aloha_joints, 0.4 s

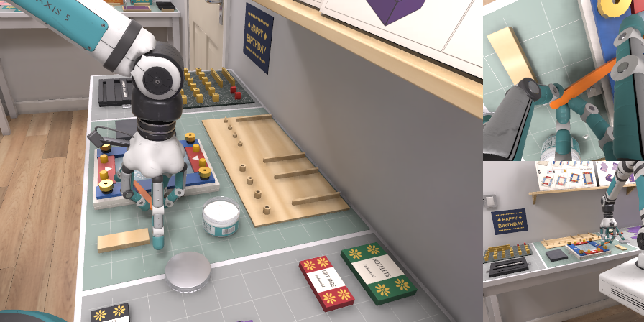R joints 27 15 111 1 60 -27, 466 -197 35, -9 7 -99, 100 -1 -9, 11, tips 0 -13 146, 94 -31 144, 8 11 145, -8 11 145, -99 -32 141. Torso joints 505. Base. Camera 288 -686 462, 51 66 -55, 81 -58 6
[0.467, 0.268, 1.943, 0.026, 1.042, -0.469, 0.07, 0.000, -0.013, 0.146, 0.094, -0.031, 0.144, 0.008, 0.011, 0.145, -0.008, 0.011, 0.145, -0.099, -0.032, 0.141, 0.505, 0.000, 0.000, 0.000]

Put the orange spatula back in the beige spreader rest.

[0.500, 0.251, 1.938, 0.086, 1.068, -0.419, 0.13, 0.000, 0.020, 0.117, 0.099, -0.032, 0.140, 0.004, -0.019, 0.125, -0.005, -0.013, 0.131, -0.101, -0.033, 0.140, 0.505, 0.000, 0.000, 0.000]
